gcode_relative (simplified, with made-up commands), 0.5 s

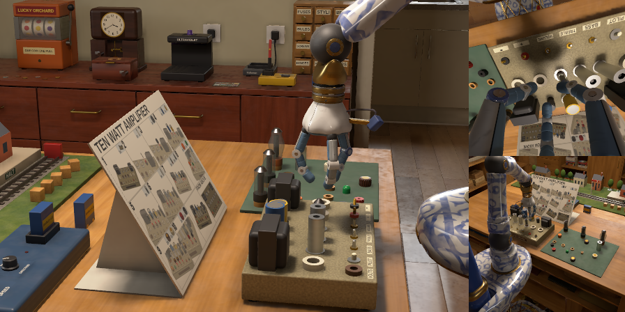R 413 113 147, 1 1 -100, 66 75 1, 37, tips 0 -26 146, 23 13 146, -23 13 146. Base. Camera 341 1435 594, 17 -94 -30, -98 -18 0

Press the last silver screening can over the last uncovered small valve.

G91 G1 X2.9 Y-115.7 Z-7.6 A-0.2 B-0.3 C-7.2 S37.2
